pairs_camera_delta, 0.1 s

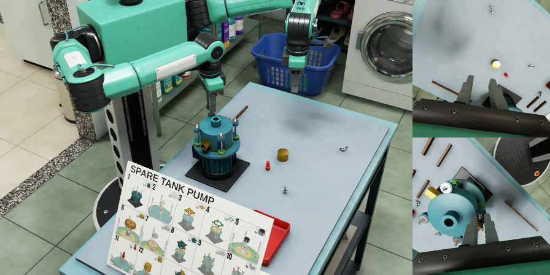R 16 -97 1580, 4 78 62, -33 -58 75, 13. L 283 -166 1599, 4 79 62, -16 61 -77, 30. Base. Camera 1123, -4 -79 -61

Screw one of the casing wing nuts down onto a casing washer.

R: position x=+0 y=+3 z=+2 grip=-6 | L: position x=+0 y=+0 z=+0 rotation rx=+0.0 ry=+0.0 rz=+0.0 | base forward=+0 left=+0 turn_left=+0.0
